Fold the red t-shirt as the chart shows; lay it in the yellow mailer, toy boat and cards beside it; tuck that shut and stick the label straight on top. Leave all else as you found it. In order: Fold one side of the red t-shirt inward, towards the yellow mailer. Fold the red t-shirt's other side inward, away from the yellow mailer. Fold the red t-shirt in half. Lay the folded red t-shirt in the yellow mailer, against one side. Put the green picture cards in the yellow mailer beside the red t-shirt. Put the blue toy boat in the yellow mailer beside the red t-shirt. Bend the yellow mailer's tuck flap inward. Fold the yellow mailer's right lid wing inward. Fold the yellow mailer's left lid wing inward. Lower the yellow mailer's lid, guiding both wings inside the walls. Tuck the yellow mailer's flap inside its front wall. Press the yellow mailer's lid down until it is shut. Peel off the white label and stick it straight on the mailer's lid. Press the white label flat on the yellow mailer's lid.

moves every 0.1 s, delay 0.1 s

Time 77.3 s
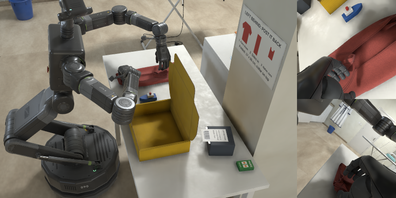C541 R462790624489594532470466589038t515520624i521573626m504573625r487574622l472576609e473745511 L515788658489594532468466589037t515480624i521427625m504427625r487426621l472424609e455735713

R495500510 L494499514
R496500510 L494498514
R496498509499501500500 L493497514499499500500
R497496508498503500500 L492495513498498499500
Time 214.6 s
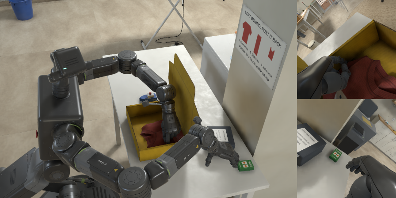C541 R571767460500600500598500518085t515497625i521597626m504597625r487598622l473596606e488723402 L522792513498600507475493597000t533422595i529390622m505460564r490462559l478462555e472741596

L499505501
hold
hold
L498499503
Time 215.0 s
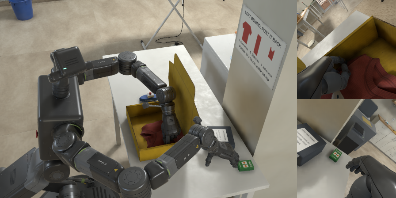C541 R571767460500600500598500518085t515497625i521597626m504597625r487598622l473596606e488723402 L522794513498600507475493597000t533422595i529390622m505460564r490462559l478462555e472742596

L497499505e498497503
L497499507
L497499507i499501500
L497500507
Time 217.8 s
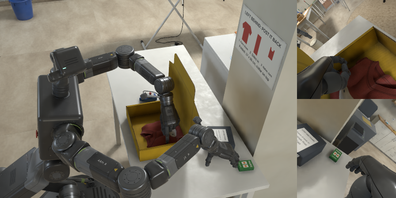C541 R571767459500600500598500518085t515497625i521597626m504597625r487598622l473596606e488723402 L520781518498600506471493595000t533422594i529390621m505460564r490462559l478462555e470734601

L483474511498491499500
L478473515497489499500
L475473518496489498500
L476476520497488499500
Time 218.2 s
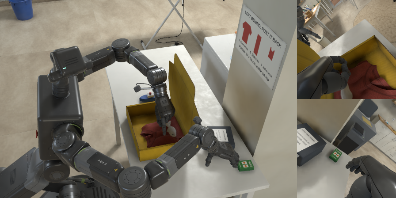C541 R571767460500600500598500518085t515497625i521597626m504597625r487598622l473596606e488723402 L512771523499600503458497591000t533422594i529390621m505460564r490462559l478462555e463729610

L478480522498487499500e476486526
L481483524499485500500e476485523
L483486526499484500500e475487522
L485488528500483500500
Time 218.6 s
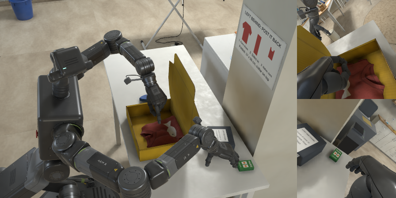C541 R571767460500600500598500518085t515497625i521597626m504597625r487598622l473596606e488723402 L505764532500600500441500581000t533422594i529390621m505460564r490462559l478462555e453723620

L486490530500483500500
L489492524500486500500
L493496513
hold
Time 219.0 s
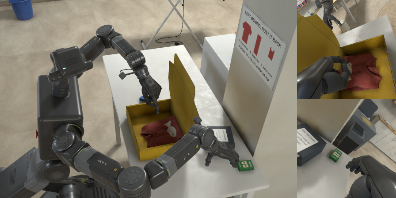C541 R571767460500600500598500518085t515497625i521597626m504597625r487598622l473596606e488723402 L501762541500600500427500569000t533422594i529390621m505460564r490462559l478462555e445721626

hold
hold
hold
Lt499506508i499500501m500501504
Lt497528524i498502502m500500522r500500501
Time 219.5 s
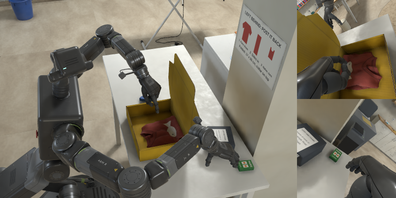C541 R571767460500600500598500518085t515497625i521597626m504597625r487598622l473596606e488723402 L501762541500600500428500569000t533422595i529390621m505460564r490462559l478462555e445721626

Lt491557531i496504503m500474552r500500502l501500501
Lt486579521i496504502m501441555r500499505l501499503
Lt486561508m501442537
Lt490540497m501459510l501500502
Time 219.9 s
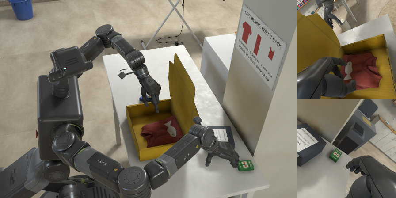C541 R571767460500600500598500518085t515497625i521597626m504597625r487598622l473596606e488723402 L501762541500600500428500569061t523486627i525394624m505425622r490462562l479462557e445721626

Lm501480500l500500502
Lr500499501
Lt499503499r500499501
Lr500499501l500499501
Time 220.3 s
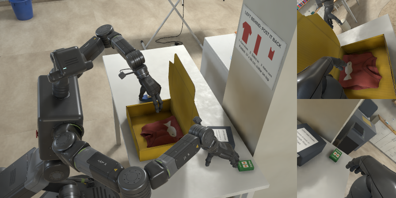C541 R571767460500600500598500518085t515497625i521597626m504597625r487598622l473596606e488723402 L501762541500600500428500569096t516512623i524394624m507394625r490461564l478462559e445721626

Lr500499501
Lr500499501
hold
Rt500497500i501503500m500502501r500490499l500499500
Rt500494499i502506499m501505500r500468491l502478504
Rt500492499i503505500m502508500r502445465l505451491
Rt500494499i502505499m502508500r503454449l506445464
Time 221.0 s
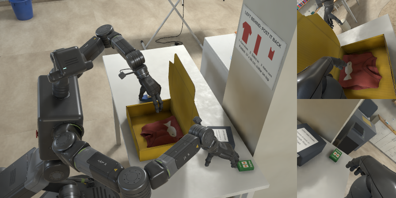C541 R571767460500600500598500518093t515493624i522601625m504600626r487576618l474583610e488723402 L501762541500600500428500569096t515512623i524394624m507394625r490460566l478461560e445721626

Rr502476455l504467451
Rm501502500r501496476l501491465
Rt500499500i500501500l499503486
Rl501500497
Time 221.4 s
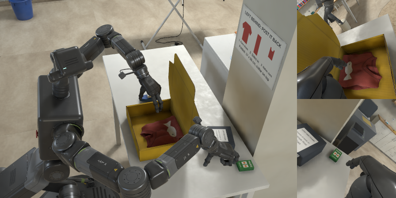C541 R571767460500600500598500518096t515488623i524605624m506606626r490540567l478538564e488723402 L501762541500600500428500569096t515512623i524394624m507394625r490460566l478461560e445721626

Rr500500499l501500498
Rl501500498
Rl500500498
hold
Rl500500499
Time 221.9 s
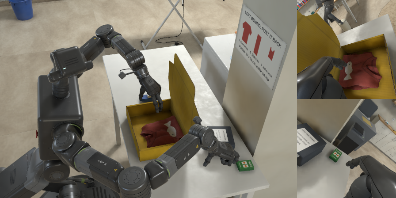C541 R571767460500600500598500518096t515488623i523604625m507606626r490540566l479539560e488723402 L501762541500600500428500569096t515512623i524394624m507394625r490460566l478461560e445721626

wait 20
R507501505t500504502i500497501m500497500 L497499510501493500500t500492501i500508501m500503500
R516503508500501500500t500507502i500495501m500492500 L495500520502486499500t500486501i500513501m500509500
R521504511t500506501m500490499 L494501527502482499500t500484501i500516501m500512500
R521503511499501500500t500506501i500498500m500496500 L494502528502482499500t500486500i500514500m500512500
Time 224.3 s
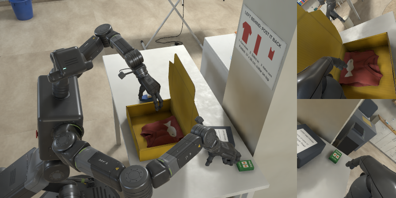C541 R576768461500600500598500518093t515492624i523599626m506601626r490540566l479539560e492724406 L500762545500600502420499560086t515502624i524404625m507399625r490460566l478461560e441721629

R521503511499501499500t500504500i501502499m500497500 L495501527502482498500t500493500i500506500m500512500
R521504510500501499500i501504498 L495501526502482498500t500493500i500506500m500512500e484495507
R521504509500502499500i501508498 L495502526502482499500t500491500i500505500m500503500
R519504509t500508501i500503499m500495500r500500498l500500498 L496503526502483499500t500497500i500503500m500501500
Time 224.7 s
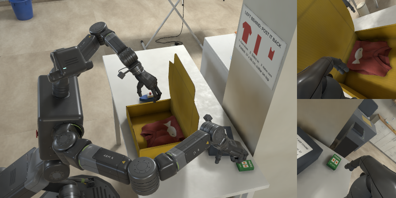C541 R585770465500600500599500517084t515497625i524595627m506597625r490540566l479539560e497725415 L499763556502600504408500538062t515491624i524415625m507414625r490460566l478461560e434719632

R518506510t499500500i500503498m500499500r500501500l500500499 L498505527503483499500t500497500i500502500m500502500
R518507511500501499500t500499500r500500501 L500506530503483500500t500502500i500499500
R518508511500501498500i500498499m500502500r500500501l500500501e510504524 L501508531503484500500
R518508511t500503500i500500501m500499500e509504525 L502510533503485500500
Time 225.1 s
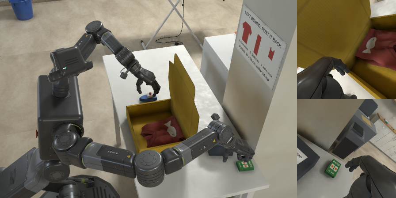C541 R592773469500600500599500515083t515499625i524599625m506595625r490540566l478539559e502727424 L498765568501600508401500516056t515488624i524417625m506416625r490460566l478461560e430721635

R517509511t500512501i500496502m500494500r500500497l501501498 L503510533503486500500
R516510511500501499500t500501500i500498500m500499500r500500499l501500500 L504511533502486500500
R515509510501501498500t500504501i500494500m500498500r500500499l501500499 L505511530502485500500
R513510509t500492499i500500499m500504500r500500502l500500501 L505511528503484500500
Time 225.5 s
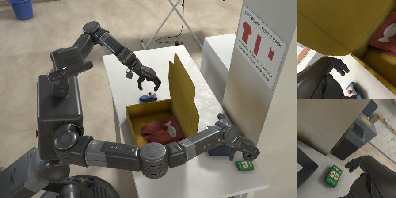C541 R600777474501600500599499514074t515504625i524595627m506592625r490540565l479539558e505730434 L500770581499599511400499496057t515489624i524417625m506417625r490460566l478461560e426724637

R511510507500501498500l500500501 L503511521504486500500
R510512506i500502499 L502513514504489500500
R508513505 L501516509503492500500
R507514504 L501516507503495500500e506503498
